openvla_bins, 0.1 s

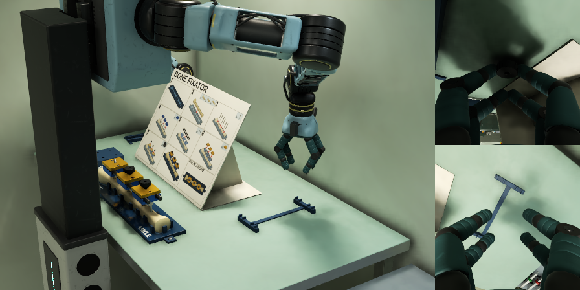R 203 47 1641, 0 93 37, 88 18 -44, 38, tips 18 -27 131, 19 27 131, -19 26 131, -19 -26 131. L -173 -17 2110, -23 97 -9, 88 17 -45, 20, tips 19 18 130, 19 -19 130, -19 -6 127, -19 7 127. Base. Camera 795, 0 -93 -37

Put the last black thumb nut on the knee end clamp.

128 128 128 128 128 128 88 128 128 128 128 128 128 128 128 128 128 128 128 126 117 127 130 129 129 13 128 128 128 128 128 128 128 128 128 128 128 128 128 128 128
